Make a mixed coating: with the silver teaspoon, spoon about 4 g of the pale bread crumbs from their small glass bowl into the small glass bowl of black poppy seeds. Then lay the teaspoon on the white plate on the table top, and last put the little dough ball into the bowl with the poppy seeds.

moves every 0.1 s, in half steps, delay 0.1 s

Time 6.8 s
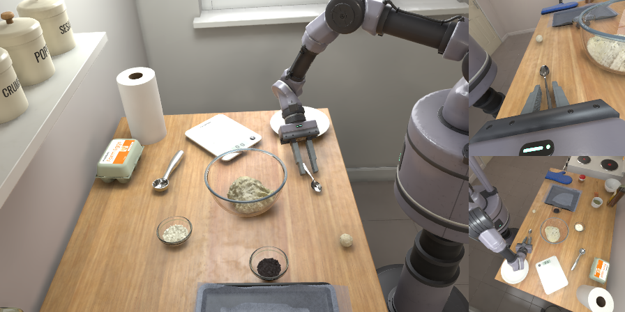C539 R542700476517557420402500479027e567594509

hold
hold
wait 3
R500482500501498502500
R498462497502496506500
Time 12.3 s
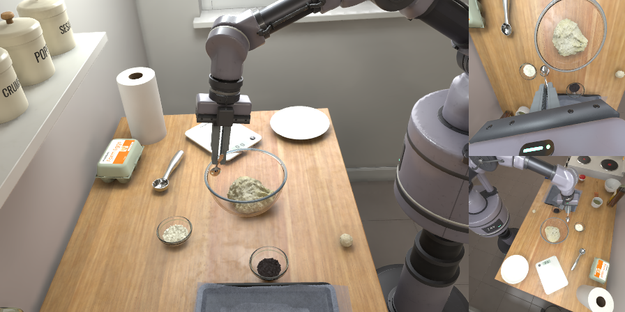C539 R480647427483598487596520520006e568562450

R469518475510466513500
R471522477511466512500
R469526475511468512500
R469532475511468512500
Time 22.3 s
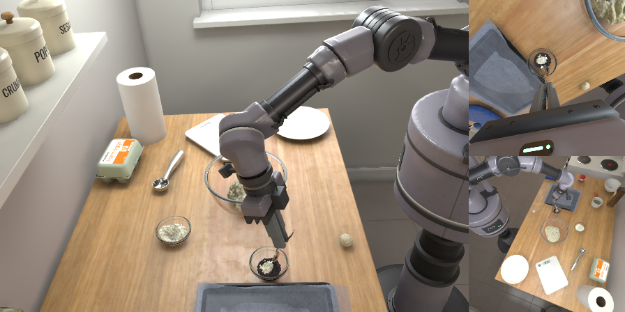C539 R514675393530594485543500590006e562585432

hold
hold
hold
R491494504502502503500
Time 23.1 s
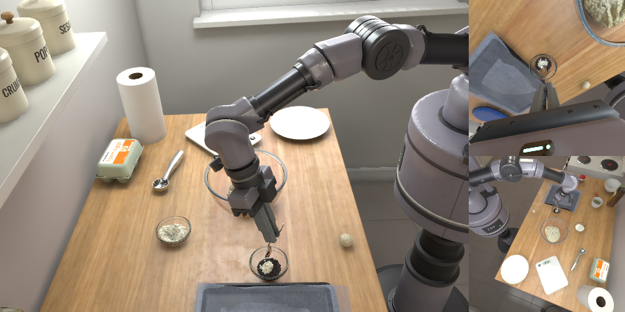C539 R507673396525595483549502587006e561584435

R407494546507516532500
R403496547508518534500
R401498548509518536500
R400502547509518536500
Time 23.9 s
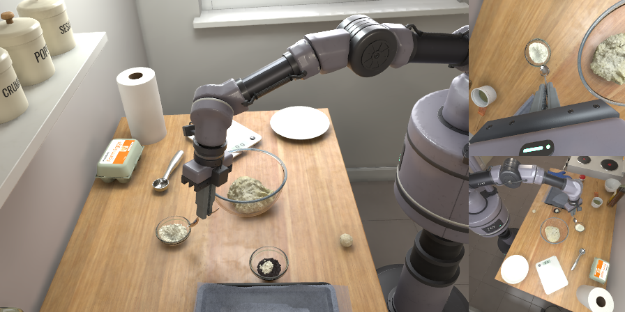C539 R468674415479597492564520574006e557590442

R490550513486514501500
R498546507488510497500
R498536504493504498500
R498528501504498502500
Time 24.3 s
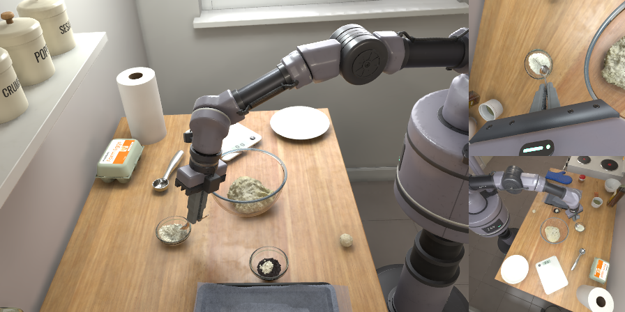C539 R465683418477596487570526567006e555596445

R500522500512492506500
R502516499519488509500
R502512499524486509500
R499512498527486510500
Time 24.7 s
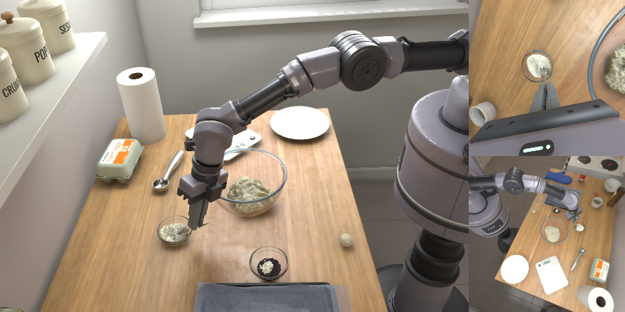C539 R465688418472596494564523574006e556595441

R496512501527486510500
R490510503527488510500
R488510504527488510500
R490510503528490511500
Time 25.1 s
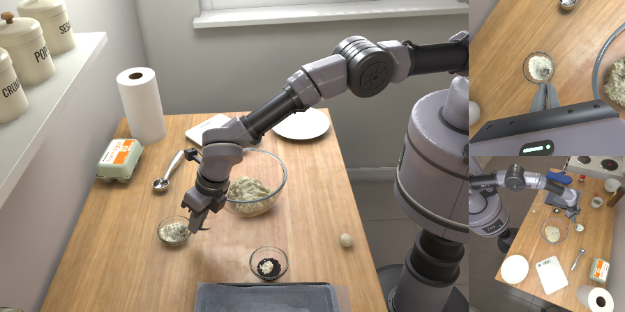C539 R463690418465593510555511583006e558599435

R493506500527492513500
R494502502525496517500
R494504502522498523500
R496502501519500526500
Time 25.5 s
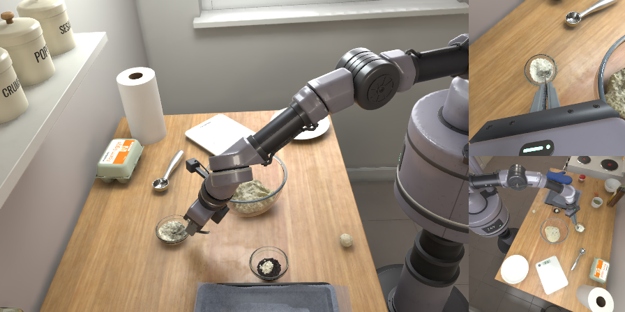C539 R462691419455585526550501587006e560600429

R499500498517500527500
R500500497516500528500
R502500493516500528500
R504498492516500528500
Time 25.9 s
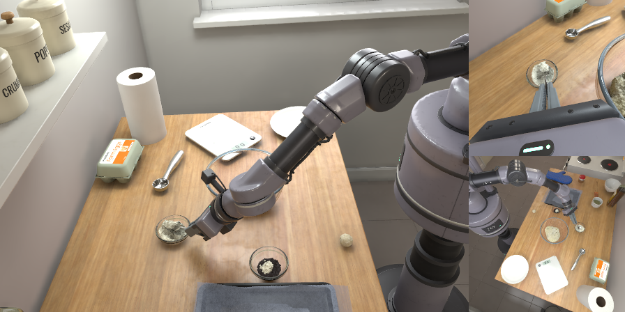C539 R461692419439571535550500587006e562599424

R504496492516500528500
R501492492515498526500
R501488492514498522500
hold
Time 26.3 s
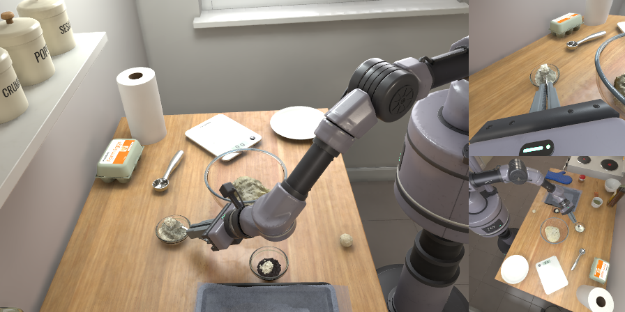C539 R462690417426553541549500587006e565602419

hold
R500500500501500502500
hold
hold
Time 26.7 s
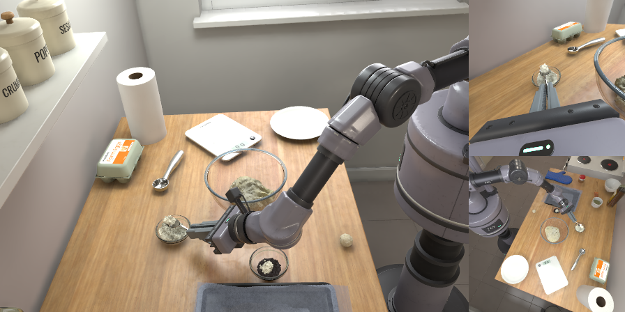C539 R462690416424550542548500588006e565603419

hold
hold
hold
R506494498
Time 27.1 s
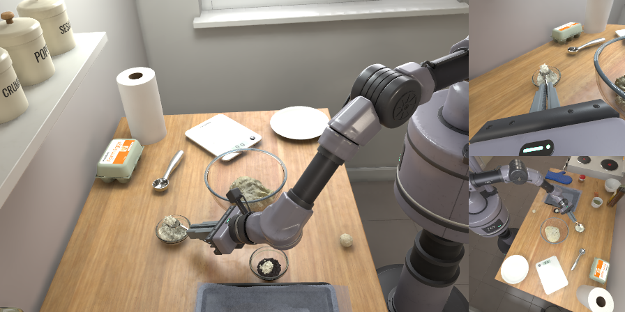C539 R462690416424550542548500587006e565603419

R515490496499498498500
R528488491499494498500
R540488487499490498500
R551490482498488497500
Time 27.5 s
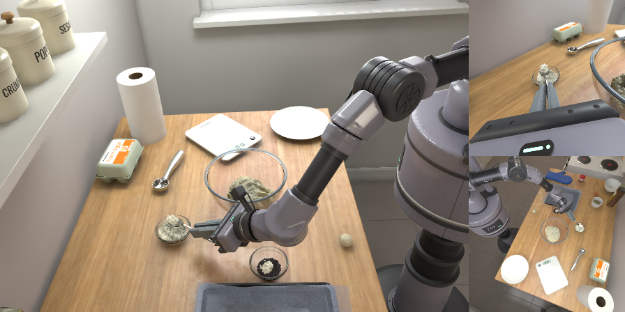C539 R467688415423550539545500589006e567595418

R562490479499486496500
R569490479499484496500
R572492476499482496500
R572494476498480494500
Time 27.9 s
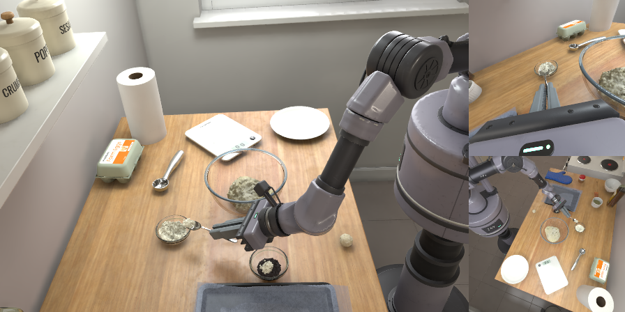C539 R481685410420552529534501594006e572582416

R572496476498480494500
R573498478499480496500
R575498477501480494500
R575500477501480494500
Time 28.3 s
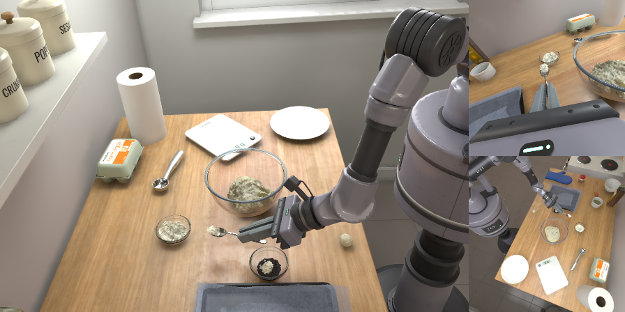C539 R497684405418555516519501598006e578572414

R573502478499478496500
R573502478499476496500
R574504475501476494500
R568508477501478494500
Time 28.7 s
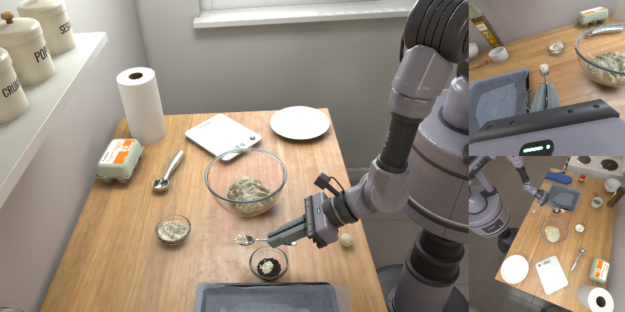C539 R513684401418558502503500600006e584567412

R560510480501480494500
R539506486500490487500
R520502487500502480500
R508496491503508473500
